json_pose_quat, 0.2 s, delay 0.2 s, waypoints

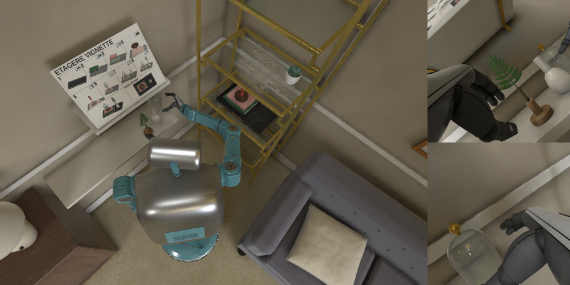R 701 44 889, 22 90 -37, 97 -23 1, 96, tips 15 -16 121, 21 110 122, 4 110 123. L 441 145 885, 65 37 -66, -57 -34 -75, 42, tips 15 -18 125, 21 -75 126, 4 -76 125. Base. Camera -242 -48 2169, 43 -12 -89, -16 -99 5
{"right": {"position": [0.701, 0.044, 0.889], "rotation": [0.345, -0.646, -0.515, -0.445], "gripper": 0.096, "thumb": [0.015, -0.016, 0.121], "index": [0.021, 0.110, 0.122], "middle": [0.004, 0.110, 0.123]}, "left": {"position": [0.441, 0.145, 0.885], "rotation": [0.354, -0.791, 0.455, -0.207], "gripper": 0.042, "thumb": [0.015, -0.018, 0.125], "index": [0.021, -0.075, 0.126], "middle": [0.004, -0.076, 0.125]}, "base": [0.000, 0.000, 0.000]}

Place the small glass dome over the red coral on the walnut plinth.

{"right": {"position": [0.721, 0.045, 0.885], "rotation": [0.360, -0.638, -0.508, -0.454], "thumb": [0.015, -0.016, 0.120], "middle": [0.004, 0.111, 0.123]}, "left": {"position": [0.441, 0.144, 0.884], "rotation": [0.355, -0.792, 0.451, -0.208], "index": [0.021, -0.076, 0.126]}, "base": [0.000, 0.000, 0.001]}
